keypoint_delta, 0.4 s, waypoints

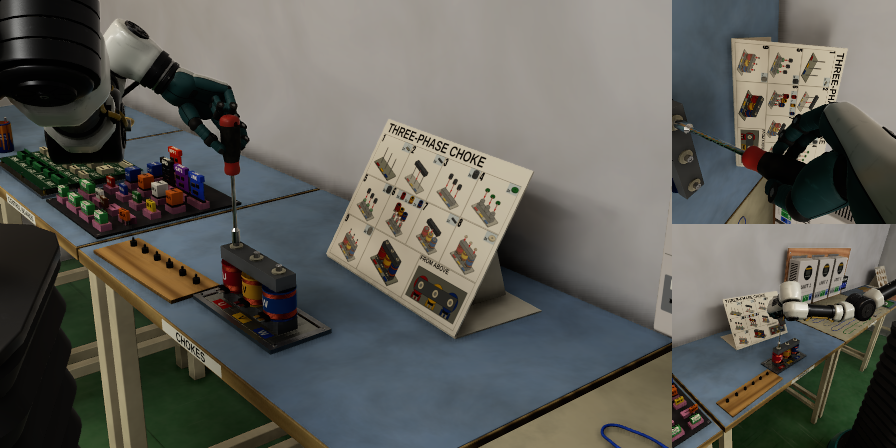R -181 387 1383, 52 65 -55, 60 19 78, 23, tips 15 31 124, 24 70 125, 7 69 125, -10 43 56, -22 42 51. Base. Camera 663, 0 35 94, 100 1 0

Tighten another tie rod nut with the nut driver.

R488496486537503535510496516t504525491i499491498m499484494r500500500l501498502 B499500500
